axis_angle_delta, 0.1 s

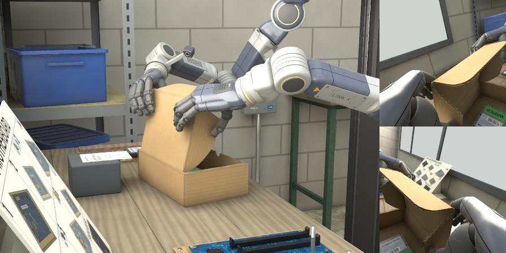R 586 -105 989, 8 55 -83, 81 45 37, 57, tips 16 12 124, 21 84 125, 4 83 125, -13 84 121, -27 86 110. L 592 103 988, 4 -56 -83, -79 49 -36, 56, tips 17 -12 124, 21 -83 125, 4 -83 125, -12 -84 122, -27 -86 109. Base. Camera 1116 977 1186, -49 -85 -19, -87 50 -1

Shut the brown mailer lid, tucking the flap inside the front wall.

right position: -1.5 0.1 -2.0; rotation: 0.38 0.54 0.75 0.7; gripper: 5.7; thumb: 0.1 0.0 0.0; index: 0.0 -0.1 0.0; middle: 0.0 0.0 0.0; ring: 0.0 0.0 0.0
left position: -1.4 0.0 -2.0; rotation: -0.15 0.92 -0.36 0.3; gripper: 5.6; thumb: 0.1 0.0 0.1; middle: 0.0 0.0 0.0; ring: 0.0 0.0 0.0; little: 0.0 0.0 0.0
base: 0.0 0.0 0.0
